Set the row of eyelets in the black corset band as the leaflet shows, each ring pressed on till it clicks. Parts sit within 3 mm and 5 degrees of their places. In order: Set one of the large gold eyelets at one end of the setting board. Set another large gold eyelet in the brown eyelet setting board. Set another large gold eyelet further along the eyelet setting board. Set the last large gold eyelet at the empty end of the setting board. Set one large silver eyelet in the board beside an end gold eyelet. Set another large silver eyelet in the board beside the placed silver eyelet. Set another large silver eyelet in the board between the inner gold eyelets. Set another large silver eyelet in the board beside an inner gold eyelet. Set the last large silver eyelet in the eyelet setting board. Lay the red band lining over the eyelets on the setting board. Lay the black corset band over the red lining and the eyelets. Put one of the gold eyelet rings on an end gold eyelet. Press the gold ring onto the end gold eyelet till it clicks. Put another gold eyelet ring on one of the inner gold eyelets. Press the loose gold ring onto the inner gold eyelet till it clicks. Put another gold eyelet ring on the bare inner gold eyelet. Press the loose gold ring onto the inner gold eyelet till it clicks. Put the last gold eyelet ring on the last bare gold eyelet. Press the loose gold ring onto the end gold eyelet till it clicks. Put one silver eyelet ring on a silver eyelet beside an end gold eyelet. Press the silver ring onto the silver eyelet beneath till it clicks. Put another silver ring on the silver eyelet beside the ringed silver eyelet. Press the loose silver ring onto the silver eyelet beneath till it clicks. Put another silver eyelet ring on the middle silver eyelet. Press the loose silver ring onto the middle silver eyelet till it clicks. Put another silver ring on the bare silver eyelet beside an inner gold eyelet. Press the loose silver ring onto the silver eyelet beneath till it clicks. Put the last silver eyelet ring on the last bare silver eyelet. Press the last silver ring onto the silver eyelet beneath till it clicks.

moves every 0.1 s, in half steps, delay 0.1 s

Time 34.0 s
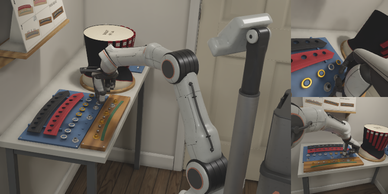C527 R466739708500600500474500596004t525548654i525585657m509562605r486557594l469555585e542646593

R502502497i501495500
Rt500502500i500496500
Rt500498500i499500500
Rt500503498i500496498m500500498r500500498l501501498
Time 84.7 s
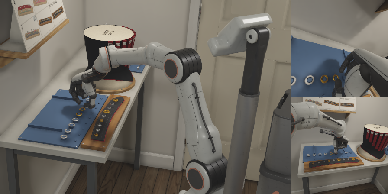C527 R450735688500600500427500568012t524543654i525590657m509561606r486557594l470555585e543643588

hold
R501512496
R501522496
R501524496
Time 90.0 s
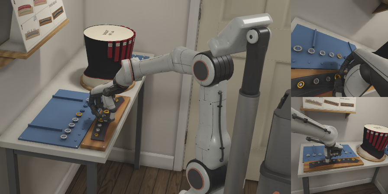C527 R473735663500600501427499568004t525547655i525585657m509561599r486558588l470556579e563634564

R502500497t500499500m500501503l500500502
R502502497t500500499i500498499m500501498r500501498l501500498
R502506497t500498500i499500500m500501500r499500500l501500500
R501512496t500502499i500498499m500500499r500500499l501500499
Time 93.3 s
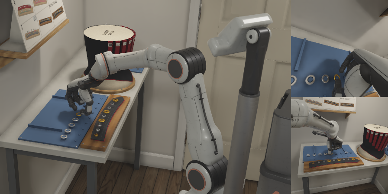C527 R448738677500600501427499568012t525542655i525590657m509561605r486557594l470556584e545640582

R501508496t499505500i500495500
R501504496i500495500
Rt500503500i501495500
Rt500502500i500495500
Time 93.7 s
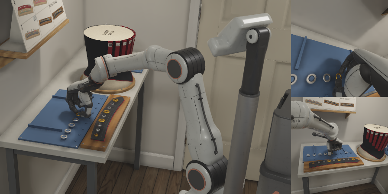C527 R448740677500600501427499568006t524547655i525586657m509561605r486557594l470556584e545641582

Rt500499499i500498499
Rt501501498i501497498m500500497r500500498l500500498
Rt501502498m500500495r500500496l501500496
R502488497t501505498i501496498r500500496
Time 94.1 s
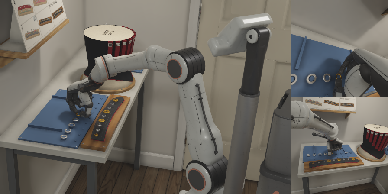C527 R448740677500600501427499568006t524546654i525584657m509561605r486557593l470556584e545641582

R505476489t500506498i500495498m500500495r500500496l501501496
R518474466m500500495r500501496l501501496
R532484442t500506498i501494498m500500496r500501496
R543492421m500500496r500501496l500501497
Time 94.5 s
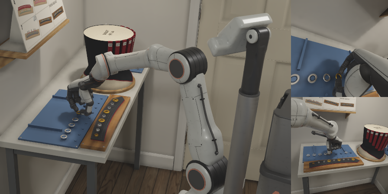C527 R449736674499600501427499568005t525546654i525584657m509562598r486557587l470557578e547639579

R549498408m500500496r500501496l500501497
R553500403i501494497m500500496r500501496l500501497
R553502403m500501497l500501497
R552502405m500501497r499502498l500501498
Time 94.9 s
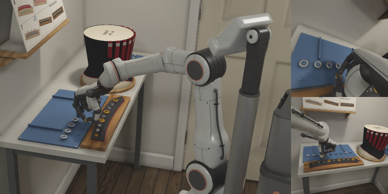C527 R459735655499600501427498568005t525547654i525584657m509562592r486558582l470558574e560634565

R549502408
R538502425m500502498r499502499
R524502449
R513502473
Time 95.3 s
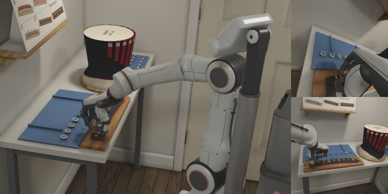C527 R469735637498600502427497568006t525547654i525584657m509563589r485560580l469559573e574634552

R505500489
Rr500501499
hold
hold
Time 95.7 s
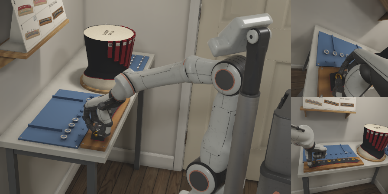C527 R470735634499600501427499568006t525547654i525584657m509564588r485560580l469559572e576634551

R499506494
R498510496
R498512496
R498508496
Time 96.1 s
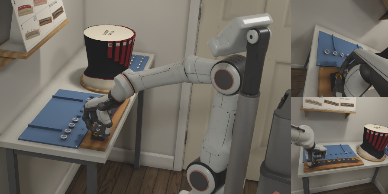C527 R470736634499600500427499568006t525547654i525584657m509564588r486561580l469559572e575634551

hold
hold
hold
Rt500503499i501497499
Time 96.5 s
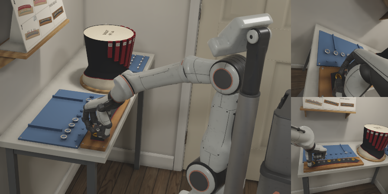C527 R470737634499600500427499568007t525546654i525584656m509564588r486561580l469559572e575634552

R501500496t500499500i500499500
Ri500501500
Rt500498500i499502500
Rt500498500i500503500
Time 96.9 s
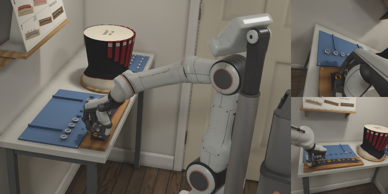C527 R470737634499600501427499568008t525545654i525584656m509564588r486561580l469559572e575634552

Rt500499500i500503500m500499503r500499502l500499502
Rt500501500m500498509l501498505
Rm500497510r500497508l500498504
R501496496m500499510r500498505l501498507
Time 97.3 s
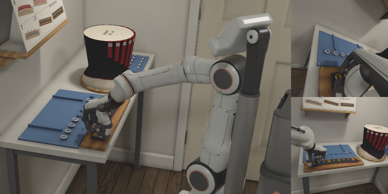C527 R470737634499600500427499568009t525544654i525587657m509562595r486560582l469557576e575634552

R501490496m499500507
R501488496t500505500i500495500m499501506r500499507l501499507
R502494497l501500504
R503498495t500504500m500500502r500500505
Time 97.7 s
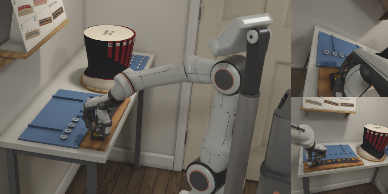C527 R470735634499600501427499568005t525548654i525585657m509562604r486557591l469555584e575634551

R503502495t500499500
R501504496t500500499i500498499m500500497r500501497l500500497
R501508496t500498500i500499500m500501500r500500501l501500500
R501514496t500501500i500498499m500500499r500500499l500500499
